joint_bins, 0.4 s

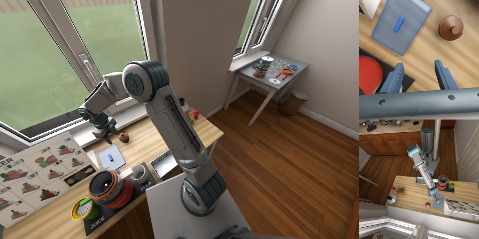R joints -16 37 30 96 -22 53 0, 485 325 195, 0 0 -100, 82 -57 0, 52. Torso joints 486. Base. Camera -4 120 775, 61 -26 -75, -39 -92 0

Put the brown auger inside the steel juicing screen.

136 165 123 89 117 134 110 100 128 128 128 128
